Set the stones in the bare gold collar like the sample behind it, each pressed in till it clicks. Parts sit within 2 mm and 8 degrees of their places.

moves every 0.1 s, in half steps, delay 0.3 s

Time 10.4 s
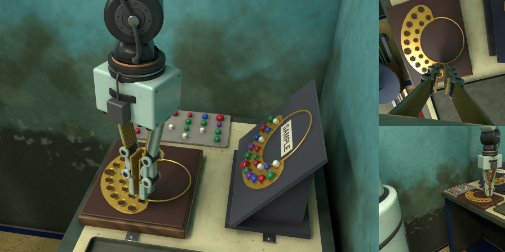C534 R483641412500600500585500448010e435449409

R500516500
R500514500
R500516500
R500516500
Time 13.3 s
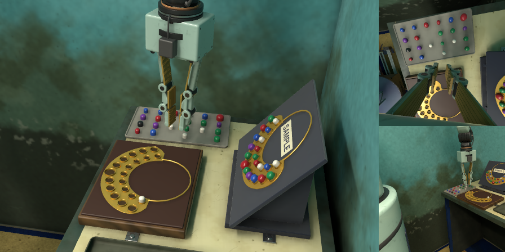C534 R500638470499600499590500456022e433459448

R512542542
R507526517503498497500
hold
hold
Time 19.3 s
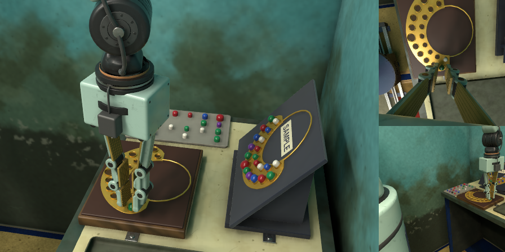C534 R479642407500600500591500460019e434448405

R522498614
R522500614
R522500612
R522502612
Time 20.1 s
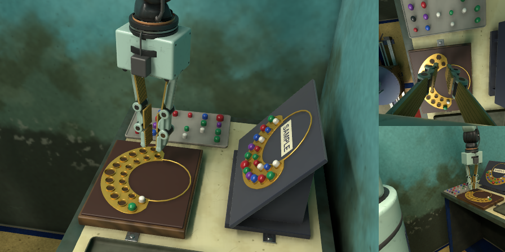C534 R487638449499600499591500460022e432451436

R522500612
R522504612
R521516609503500497500
R520532600
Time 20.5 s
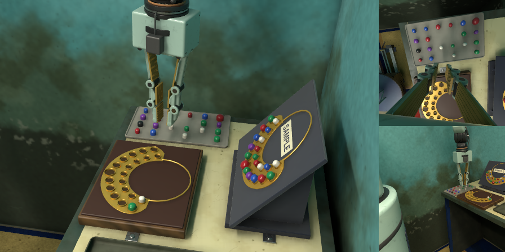C534 R492638474499600499591500460022e430456451

R515544573
R511544545
R505528517
R501510504
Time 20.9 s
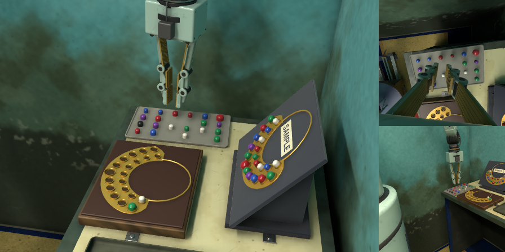C534 R497641497499600499591500459022e429466465

hold
hold
R499514498
R499524498
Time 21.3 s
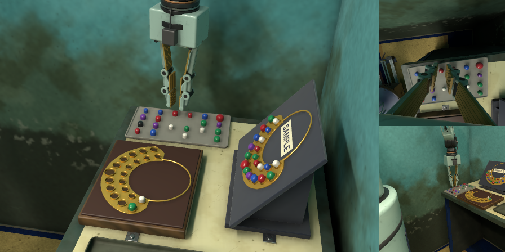C534 R498647503500600499591500460022e430472469

R499526498
R500514500
hold
hold
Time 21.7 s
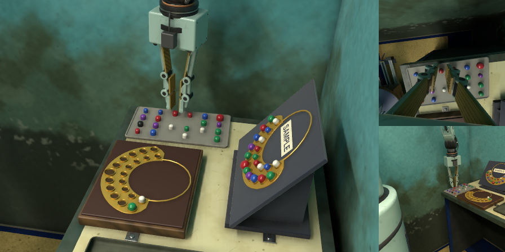C534 R498649503500600500591500460022e431474469

R498500501500500500478
hold
hold
hold
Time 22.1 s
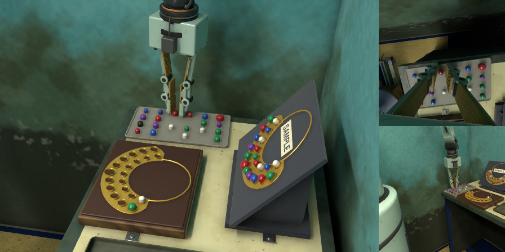C534 R498651503500600500591500460022e432475469

hold
hold
R500496500
R500472500
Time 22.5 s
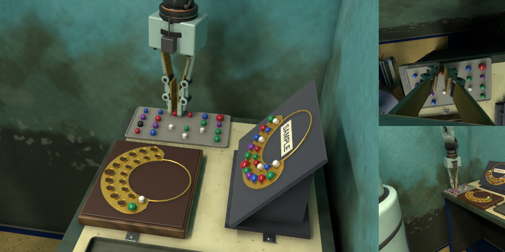C534 R498651503500600500591500460013e432475469

R498446494500498500500
R492436471500492500500
R486450444499488502500
R479472419499486502500
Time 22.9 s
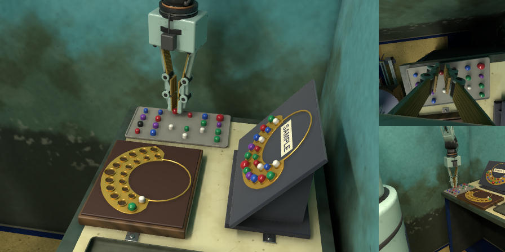C534 R498648503501600500592500460013e431473469

R476486403499484502500
R472496396499484502500
R472498396499484502500
R472500396497484503500
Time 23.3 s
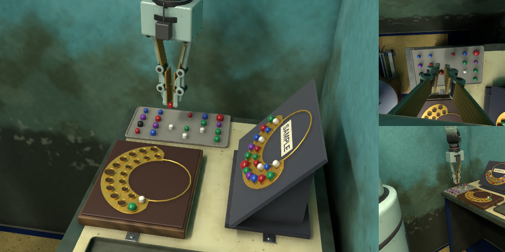C534 R494639490501600500595499468013e428461461

R475502397497484503500
R473500398497484503500
R472502396498484501500
R472500396498484501500
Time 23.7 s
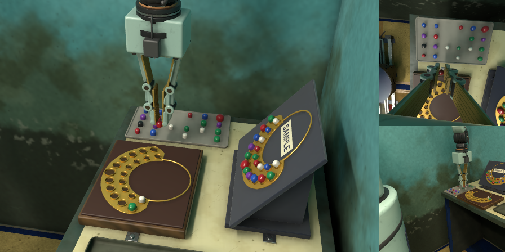C534 R488638467501600501598499480013e430453448

R473500398496484501500
R473500398497484503500
R473500398497484503500
R475502397498484501500
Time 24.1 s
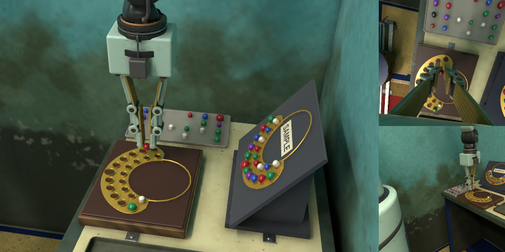C534 R482638445501600502600499492013e431448434

R474506401498484501500
R479512419496486501500
R484514444497490503500
R492510473
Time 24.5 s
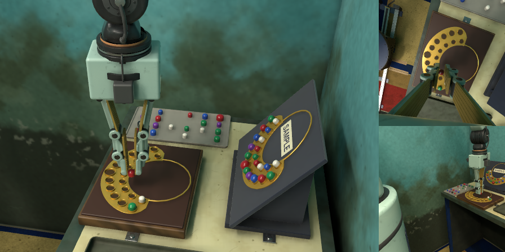C534 R476639423501600501600499505013e432445419

R497504490
hold
hold
hold
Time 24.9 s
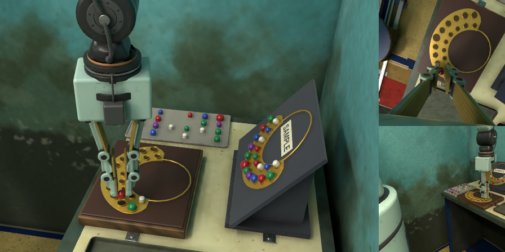C534 R473641413500600501599500511013e433445409

R500510500
R500522500
R500524500
R500516500
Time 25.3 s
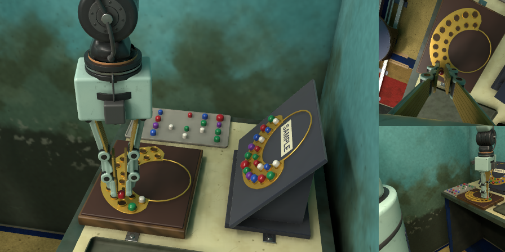C534 R473641413500600500599500511013e433446410

R500514500
R500518500
R500516500
hold
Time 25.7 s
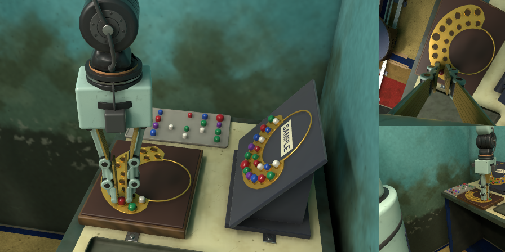C534 R473645413500600500599500511013e435449410

hold
R500508500500500500510
R500502500498500499506
R500500500
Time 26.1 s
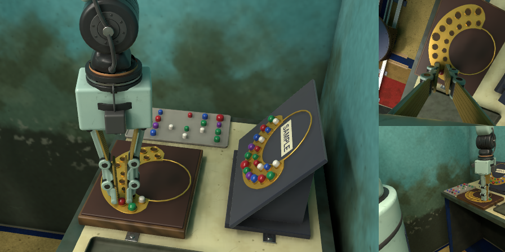C534 R473645413500600501599500511013e435449410

hold
hold
R500498500
R500480500
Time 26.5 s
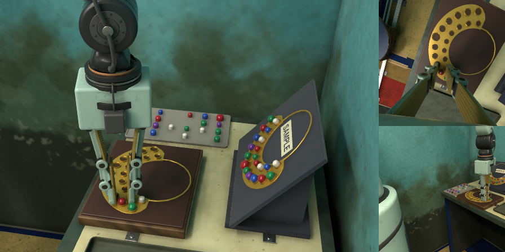C534 R473645413500600500599500511019e435449411

R502464506
R504462534
R509474566
R512488592
